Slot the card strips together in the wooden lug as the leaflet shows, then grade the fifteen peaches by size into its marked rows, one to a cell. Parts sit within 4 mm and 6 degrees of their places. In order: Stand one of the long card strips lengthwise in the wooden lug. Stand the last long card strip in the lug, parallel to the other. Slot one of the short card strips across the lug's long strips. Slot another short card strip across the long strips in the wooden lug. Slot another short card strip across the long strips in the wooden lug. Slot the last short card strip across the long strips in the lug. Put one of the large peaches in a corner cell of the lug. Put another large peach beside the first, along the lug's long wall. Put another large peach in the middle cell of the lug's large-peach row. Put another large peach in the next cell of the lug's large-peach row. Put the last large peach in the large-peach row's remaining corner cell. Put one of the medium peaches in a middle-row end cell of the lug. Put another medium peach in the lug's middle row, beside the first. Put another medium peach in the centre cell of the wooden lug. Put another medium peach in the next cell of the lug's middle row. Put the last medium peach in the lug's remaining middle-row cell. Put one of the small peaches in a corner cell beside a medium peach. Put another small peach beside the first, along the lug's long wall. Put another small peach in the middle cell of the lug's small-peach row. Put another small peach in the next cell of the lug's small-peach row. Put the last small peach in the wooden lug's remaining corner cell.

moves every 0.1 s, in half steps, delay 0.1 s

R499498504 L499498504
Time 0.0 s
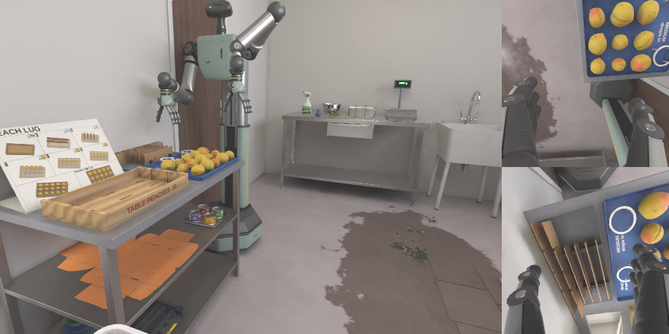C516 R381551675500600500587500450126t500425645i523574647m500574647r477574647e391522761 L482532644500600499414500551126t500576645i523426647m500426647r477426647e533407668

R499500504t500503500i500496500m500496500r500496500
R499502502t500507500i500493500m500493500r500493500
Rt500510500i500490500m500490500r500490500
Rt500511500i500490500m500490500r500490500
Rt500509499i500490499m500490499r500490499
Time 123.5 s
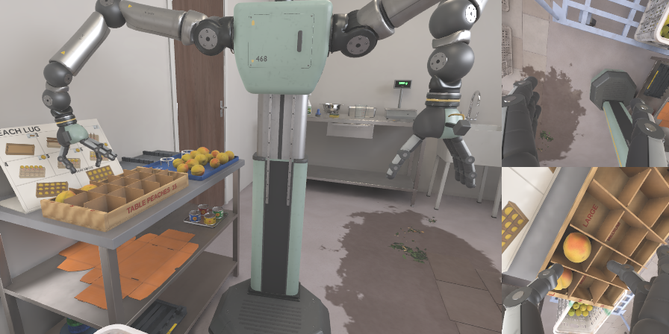C516 R358568493523597506594477525062t500459645i523599632m500539646r477599632e383439522 L598544400500600500402500519126t500576645i523426647m500426647r477426647e638419439

Ri500503498r500504496 L504486501e498482493
Rr500503497
Rr500504496
Rr500504496 L501498502
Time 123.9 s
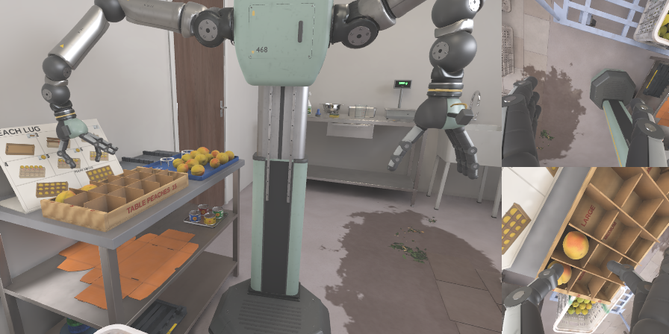C516 R359566493523597506594477525062t500459645i523603629m500539646r477600632e382438522 L598541400500600500402500519126t500576645i523426647m500426647r477426647e638417439

hold
R503496505t500499500m500502500
R512496518t500495500m500505500
R522498533500498500500t500494500m500506500
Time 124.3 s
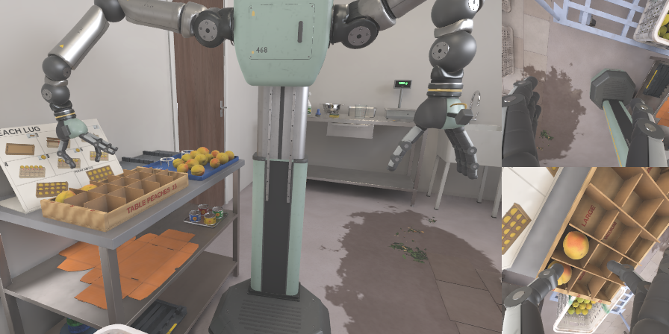C516 R359566493523597506594477525063t500459645i523603629m500540646r477600632e383437523 L598541400500600500402500519126t500576645i523426647m500426647r477426647e638417439

R535502555500496500500m500505500
R546504576499496502500
R555504591500496500500
R558504594500496500500
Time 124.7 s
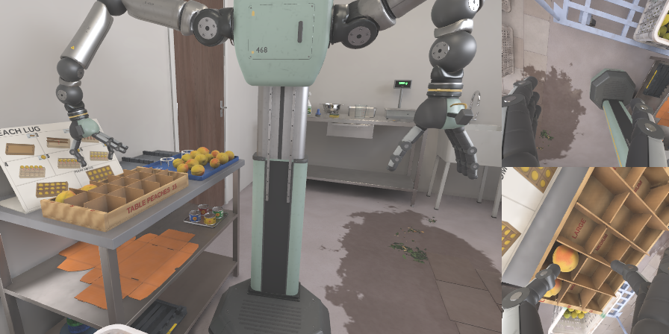C516 R366567504522597507593477527073t500454645i523603629m500545647r477600632e384431525 L598541400500600500402500519126t500576645i523426647m500426647r477426647e638417439

R559506596498496499500
R557506596498496499500
R557506596500496500500
R558504594500496500500
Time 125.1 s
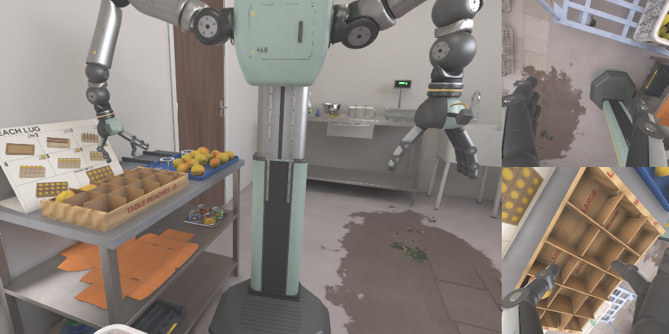C516 R380569528522597507592477530074t500453645i523603629m500545647r477600632e387424529 L598541400500600500402500519126t500576645i523426647m500426647r477426647e638417439

R559506596500494500500
R557506596500494500500
R559506596500496500500
R559506596500496500500
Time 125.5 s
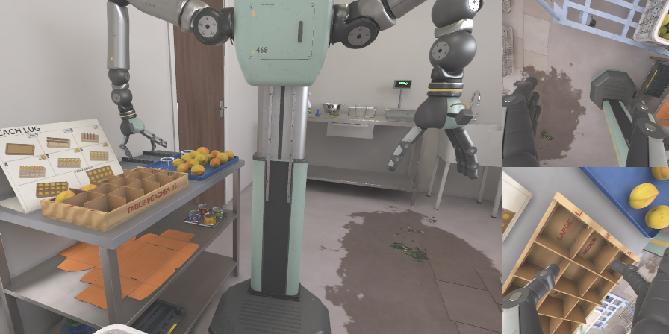C516 R391571546522597508591477534074t500453645i523603629m500545647r477600632e387424530 L598541400500600500402500519126t500576645i523426647m500426647r477426647e638417439

R558506594500496500500
R558506594500496500500
R559506596500494500500
R556506595500494500500
